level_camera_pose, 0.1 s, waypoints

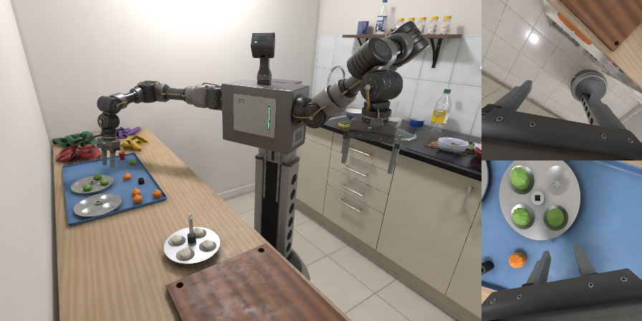R -650 577 1306, -11 98 -18, -88 -1 48, 44. L 347 323 732, 0 100 0, -82 0 57, 110. Base. Camera 643, 0 39 92, 100 0 0
R337644576489598482412499548044 L587581433500600500418500557110 B500500500

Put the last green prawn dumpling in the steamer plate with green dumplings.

R347645593487598484420500560044
